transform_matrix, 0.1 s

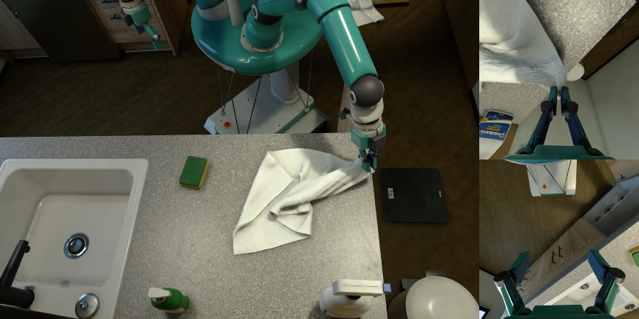R 435 59 1078, 0 0 -100, 0 100 0, 96. L 241 778 942, 10 31 -95, -97 25 -3, 5. Camera 701 983 1821, -22 -46 -86, -75 64 -15
right matrix: -1.000 0.000 -0.001 0.435 0.000 1.000 0.000 0.059 0.001 0.000 -1.000 1.078; gripper: 0.096
left matrix: -0.224 -0.969 0.103 0.241 -0.919 0.245 0.310 0.778 -0.326 -0.025 -0.945 0.942; gripper: 0.005

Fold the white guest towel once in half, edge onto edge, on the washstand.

right matrix: -1.000 0.000 0.000 0.435 0.000 1.000 0.000 0.059 0.000 0.000 -1.000 1.078
left matrix: -0.092 -0.995 0.034 0.215 -0.956 0.098 0.276 0.767 -0.278 -0.007 -0.961 0.943; gripper: 0.007
